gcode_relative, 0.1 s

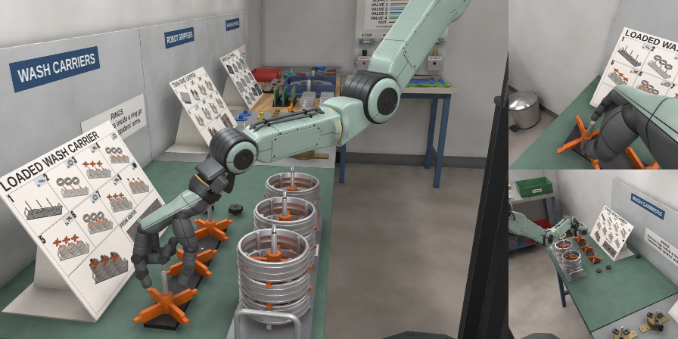R 652 511 74, -4 34 -94, 100 10 -1, 28, tips 19 24 148, 20 88 150, 8 52 90, -14 48 80. Base. Camera 369 1184 543, 16 -92 -35, -99 -16 -2

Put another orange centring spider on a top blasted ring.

G91 G1 X0.0 Y0.1 Z-1.2 A0.0 B0.0 C0.0 S27.9
